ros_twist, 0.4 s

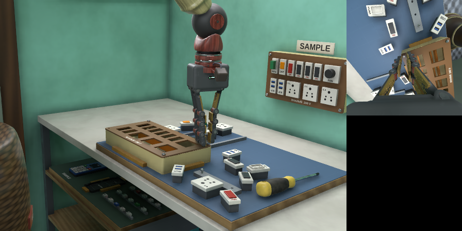R 616 84 86, 1 0 -100, -100 -9 -1, 15. Camera 304 -818 380, 24 94 -25, 97 -24 2

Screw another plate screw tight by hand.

twist: {linear: {x: -0.012, y: -0.009, z: -0.001}, angular: {x: -0.02, y: 0.00, z: 2.22}}
gripper: {position: 0.008}
